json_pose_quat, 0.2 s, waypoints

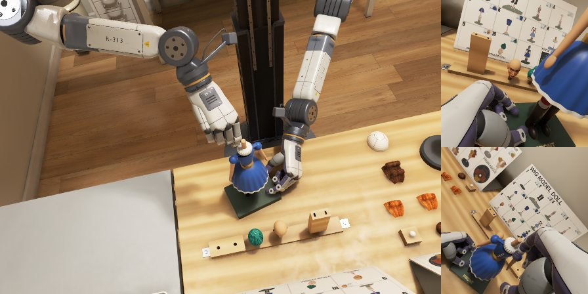R 407 -180 252, 1 0 -100, 93 38 1, 26, tips 15 17 124, 14 73 125, 7 43 74, -10 40 66, -21 40 59. L 437 -109 28, 22 -80 -56, -97 -25 -2, 10, tips 18 -30 124, 16 -66 125, 6 -44 73, -10 -41 65, -21 -39 58. Base. Camera 854 -177 861, -57 -3 -82, 16 97 -15
{"right": {"position": [0.407, -0.180, 0.252], "rotation": [0.002, 0.558, 0.830, 0.002], "gripper": 0.026, "thumb": [0.015, 0.017, 0.124], "index": [0.014, 0.073, 0.125], "middle": [0.007, 0.043, 0.074], "ring": [-0.010, 0.040, 0.066], "little": [-0.021, 0.040, 0.059]}, "left": {"position": [0.437, -0.109, 0.028], "rotation": [0.278, 0.696, -0.543, 0.378], "gripper": 0.010, "thumb": [0.018, -0.030, 0.124], "index": [0.016, -0.066, 0.125], "middle": [0.006, -0.044, 0.073], "ring": [-0.010, -0.041, 0.065], "little": [-0.021, -0.039, 0.058]}, "base": [0.000, 0.000, 0.000]}

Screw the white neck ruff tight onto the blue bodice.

{"right": {"position": [0.402, -0.162, 0.251], "rotation": [-0.001, 0.555, 0.832, 0.001], "index": [0.015, 0.073, 0.125], "middle": [0.006, 0.044, 0.073]}, "left": {"position": [0.433, -0.110, 0.018], "rotation": [0.281, 0.700, -0.544, 0.367], "gripper": 0.015, "thumb": [0.016, -0.026, 0.124], "index": [0.015, -0.068, 0.125]}}
